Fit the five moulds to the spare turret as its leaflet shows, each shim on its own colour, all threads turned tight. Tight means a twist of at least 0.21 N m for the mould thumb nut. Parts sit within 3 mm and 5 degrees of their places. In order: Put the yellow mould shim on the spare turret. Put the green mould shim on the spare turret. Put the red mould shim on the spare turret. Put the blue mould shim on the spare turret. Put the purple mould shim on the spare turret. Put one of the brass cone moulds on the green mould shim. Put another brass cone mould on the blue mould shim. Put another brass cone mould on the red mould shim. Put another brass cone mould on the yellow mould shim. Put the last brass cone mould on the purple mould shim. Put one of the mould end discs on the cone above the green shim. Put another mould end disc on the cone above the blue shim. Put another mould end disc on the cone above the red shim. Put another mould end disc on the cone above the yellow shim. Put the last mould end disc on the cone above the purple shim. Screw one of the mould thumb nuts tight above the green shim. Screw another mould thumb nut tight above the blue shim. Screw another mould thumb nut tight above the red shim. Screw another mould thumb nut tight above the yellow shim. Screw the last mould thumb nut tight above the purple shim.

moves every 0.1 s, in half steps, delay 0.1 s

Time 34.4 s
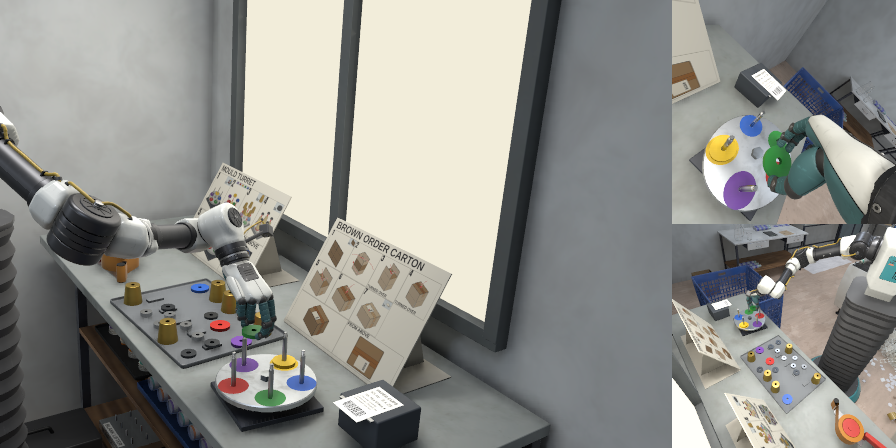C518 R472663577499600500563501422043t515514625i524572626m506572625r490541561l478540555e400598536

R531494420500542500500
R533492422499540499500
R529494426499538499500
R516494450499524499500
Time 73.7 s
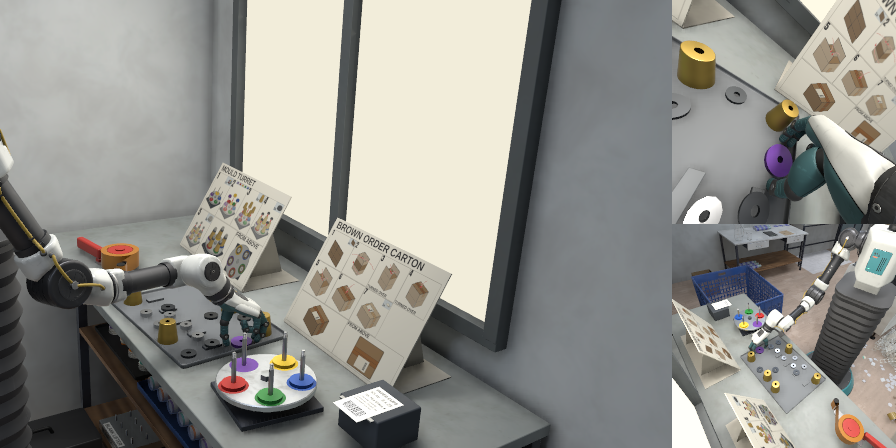C518 R457699636500600500586500551057t515511624i523583626m506583625r491540566l479539560e375641572

Rt500504500i500495500m500495500
Rt500504500i500495500m500495500
Rt500504500i500495500m500495500
Rt500504500i500494500m500495500
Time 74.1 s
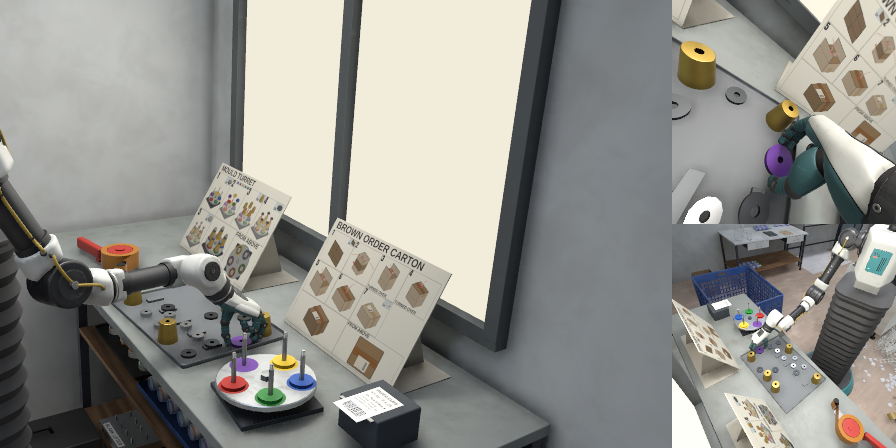C518 R457699636500600500586500551047t515515625i524578626m506575625r491540566l479539560e375641572

Rt500499500i500494500m501500500
Ri500493500
Rt500504499i500498499m500498499
Rt501508499m500497499r499500498l500501498
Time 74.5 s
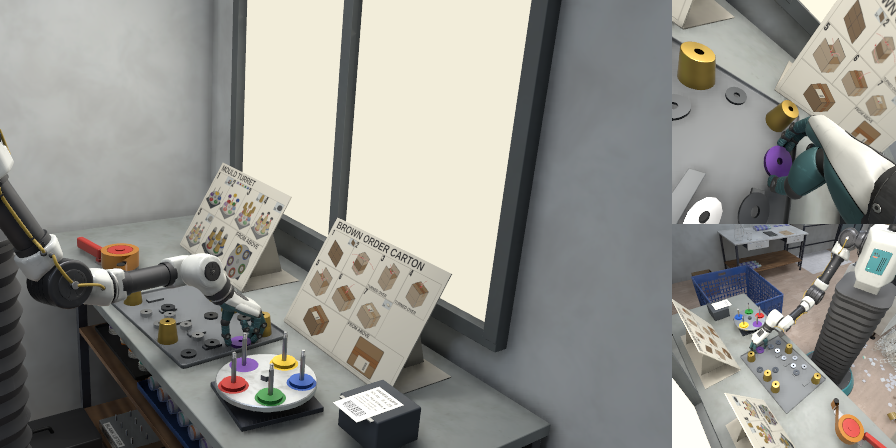C518 R457699636500600500586500551044t515514625i524573626m507574625r491540566l479539560e375641572

Ri500499499r500500497l501500497
Rt500505500r500500497l501500497
R499492499i499497500r500501498l500500498
R499484499r500501498
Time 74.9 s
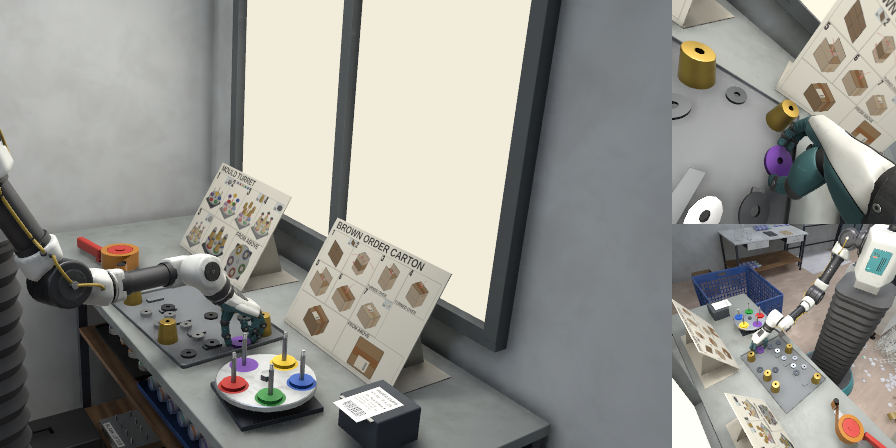C518 R457699636500600500586500551043t515516624i524574625m507573625r490540562l479539556e375641572

R499474499
R497464500
R497446500l501501499
R499426499
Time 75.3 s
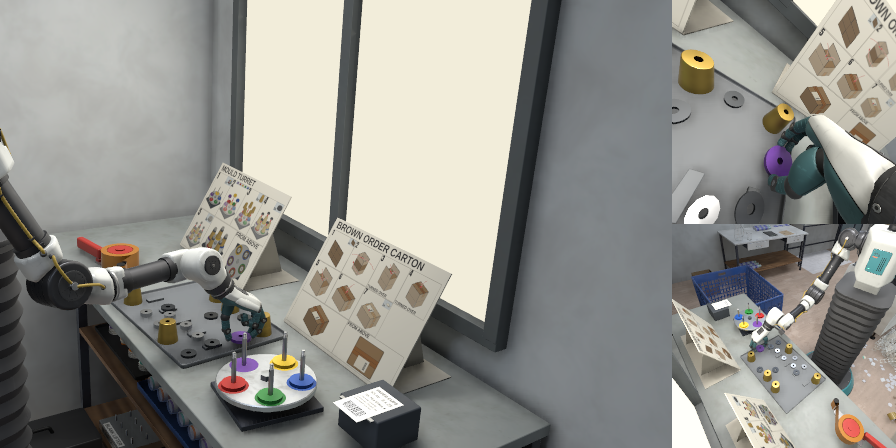C518 R457693636500600500586500551043t515516625i524574626m507573625r490541561l479540556e376641570

R501406487500502500500
R503394473500506500500
R507398444500510500500
R510414420499510501500
